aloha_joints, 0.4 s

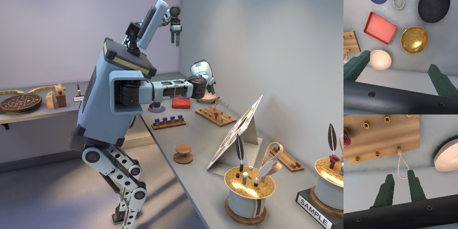R joints 112 -3 -84 68 61 -77 54, 614 111 163, 45 16 -88, -32 95 0, 26. L joints 167 59 -112 83 113 -115 24, 455 438 421, 0 0 -100, 0 100 0, 110. Torso joints 410. Base. Camera -46 -1366 774, 23 87 -44, 97 -25 1
[2.923, 1.027, -1.961, 1.441, 1.971, -2.010, 0.416, 1.00, 1.963, -0.061, -1.459, 1.187, 1.069, -1.348, 0.942, 0.24, 0.410, 0.000, 0.000, 0.000]

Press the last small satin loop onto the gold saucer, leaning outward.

[2.923, 1.027, -1.961, 1.443, 1.972, -2.009, 0.417, 1.00, 1.855, -0.161, -1.491, 0.937, 1.004, -1.197, 0.840, 0.24, 0.410, 0.000, 0.000, 0.000]
